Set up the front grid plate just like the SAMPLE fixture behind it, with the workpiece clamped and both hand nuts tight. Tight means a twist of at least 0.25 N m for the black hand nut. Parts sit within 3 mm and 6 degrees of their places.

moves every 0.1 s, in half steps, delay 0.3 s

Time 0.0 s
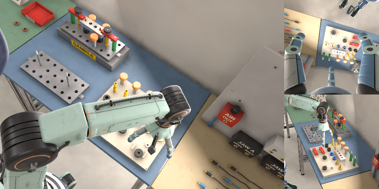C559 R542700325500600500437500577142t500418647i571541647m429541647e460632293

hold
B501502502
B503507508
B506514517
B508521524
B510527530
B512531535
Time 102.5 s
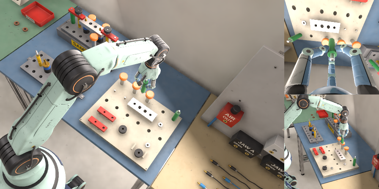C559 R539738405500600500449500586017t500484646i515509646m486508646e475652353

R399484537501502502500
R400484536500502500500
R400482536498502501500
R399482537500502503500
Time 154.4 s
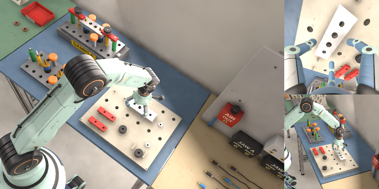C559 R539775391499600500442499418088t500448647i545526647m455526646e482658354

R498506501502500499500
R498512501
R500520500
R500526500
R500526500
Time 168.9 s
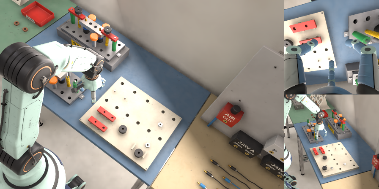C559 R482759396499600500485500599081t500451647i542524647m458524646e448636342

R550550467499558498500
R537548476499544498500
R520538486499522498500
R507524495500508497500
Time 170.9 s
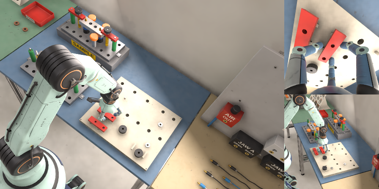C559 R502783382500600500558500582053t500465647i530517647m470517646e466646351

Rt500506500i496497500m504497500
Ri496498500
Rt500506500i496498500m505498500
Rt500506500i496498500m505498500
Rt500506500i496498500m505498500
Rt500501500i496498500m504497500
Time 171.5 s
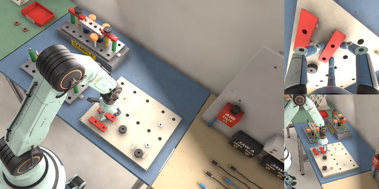C559 R502783382500600500558500582047t500470647i528516647m472516647e466646351

Ri496497500m502499500
Ri496497500m500499500
Ri495497500
Ri495497499
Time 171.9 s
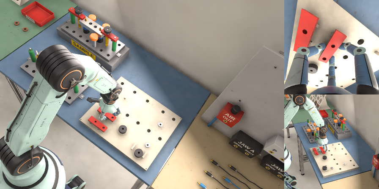C559 R502782382500600500558500582039t500472647i524514647m477514647e466646351

Ri495496499
Ri495496499
Rt500505498i497497498m504497498
Rt500511496i490493495m512493495
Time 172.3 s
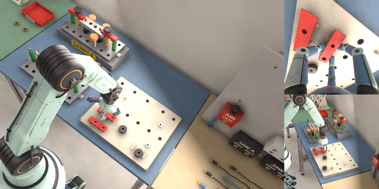C559 R502783383500600500558500582037t500471647i520513647m477514647e466646351

Rt500516494i484489491m518489492
R500498500t500518493i484487490m516489492
R500492500t500519493i489487493m511489494
R498484501t500519492i494487495m510489494
R497474500t500517493i495486495m508489494
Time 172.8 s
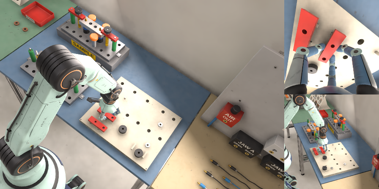C559 R502783382500600500558500582028t500473647i513512645m484512645e466646351

R500472500i495485495m505489496
R500478500
R500484500i496485494m503489496
hold
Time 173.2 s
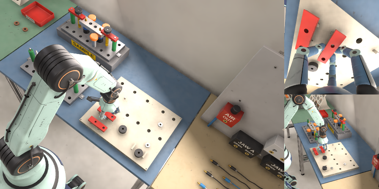C559 R502780383500600500558500582023t500473647i510511644m487511644e464645350

R500498500
Rt500519492i497485495m502489497
hold
R495486503498496501500t500520492i498485496m501489498
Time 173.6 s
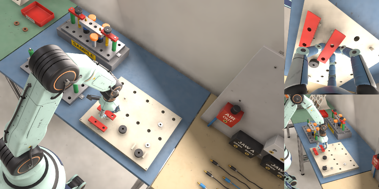C559 R502776382500600500558500582023t500472647i510510644m487510643e462643348

R489462508498488501500
R471446521501472502500
R445440534500452503500i499485495m500489497
R427444546498436501500
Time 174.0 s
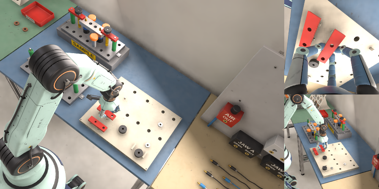C559 R501776383500600500557500582023t500471647i511510644m487509644e462643348

R420454554498428501500t500521491m499488497
R415462557500424503500
R415468557500424503500
R415474557497424502500
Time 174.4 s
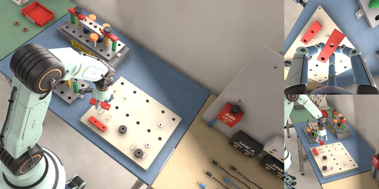C559 R491764390500600499526501597023t500471647i511509644m487509644e452638344

R415476557497424502500
R414476558500422503500
R415476557500424503500
R415476557498422501500
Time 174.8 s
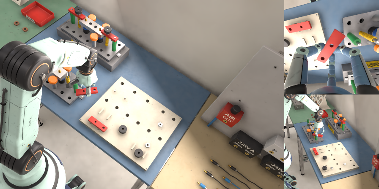C559 R473757402500600497470502595023t500471647i511509644m486509644e445636344

R417476556498424501500i499486497
R415476557498424501500
R415476557498424501500
R415476557500424500500
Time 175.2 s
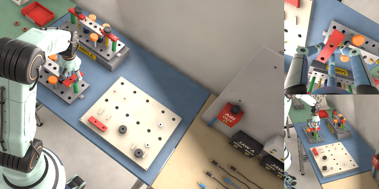C559 R454751415502600496421504562023t500471647i511509644m486509644e440637348

R417476556501424502500
R414478556500424500500
R414482558500424500500
R414488558500422500500
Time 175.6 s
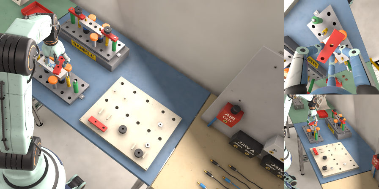C559 R436746428504600497400504508024t500471647i511509645m486509644e435639355

R417494556500424500500
R424508551500430500500
R435528543502442499500
R456538528503460500500
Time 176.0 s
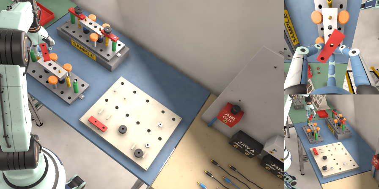C559 R417743441506600499412504452024t500471647i511509645m486509644e428644363

R479536515501480502500
R495524503501494502500
Ri499486496m499489498
R502500499
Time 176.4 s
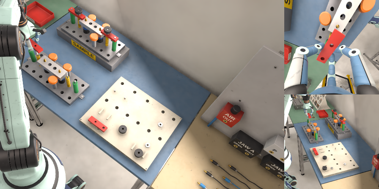C559 R403748450506600501441505419024t500471647i511509645m486509644e421650372

hold
hold
hold
R499500498500500497500
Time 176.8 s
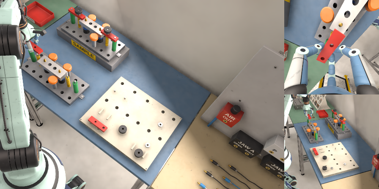C559 R402751451506600502444505417024t500471647i511509645m486509644e421651373

R498504497502498496500
R498510497500498497500
R500516500
R501516502
R500514500
